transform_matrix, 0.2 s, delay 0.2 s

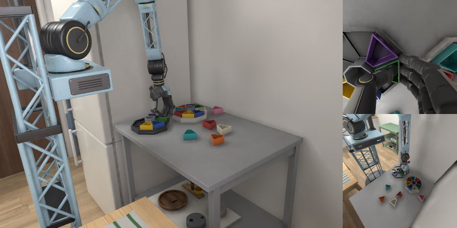R 541 215 49, 6 -1 -100, 100 5 6, 0, tips 0 -15 176, 30 6 177, 0 8 178, -30 11 178. Camera -128 -1081 579, 46 82 -34, 86 -50 -6
matrix: -0.049 0.997 0.063 0.541 0.999 0.050 -0.006 0.215 -0.009 0.063 -0.998 0.049; gripper: 0.000; thumb: 0.000 -0.015 0.176; index: 0.030 0.006 0.177; middle: 0.000 0.008 0.178; ring: -0.030 0.011 0.178

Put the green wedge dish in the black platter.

matrix: -0.049 0.997 0.062 0.542 0.999 0.050 -0.007 0.215 -0.010 0.062 -0.998 0.059; gripper: 0.017; thumb: 0.000 -0.025 0.175; index: 0.030 0.021 0.177; middle: 0.000 0.021 0.178; ring: -0.030 0.019 0.177
